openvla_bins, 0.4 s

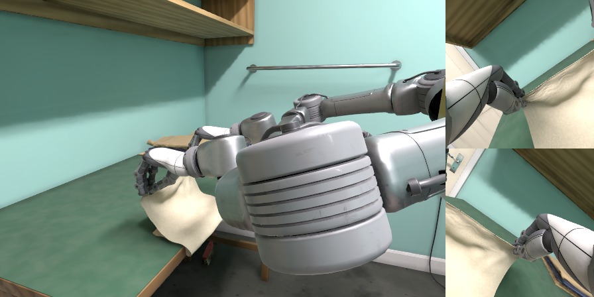R -88 33 889, -53 75 39, -78 -62 13, 0, tips 18 47 133, 27 54 136, 6 50 135, -11 51 131. L -171 92 689, -52 74 43, 75 63 -18, 0, tips 18 -45 134, 26 -56 136, 7 -53 136, -11 -51 131. Base. Camera 1171, -1 -97 -25

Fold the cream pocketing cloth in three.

141 144 126 133 126 139 1 128 128 128 128 128 128 128 128 128 128 128 128 141 143 126 132 125 138 0 128 128 128 128 128 128 128 128 128 128 128 128 128 128 128
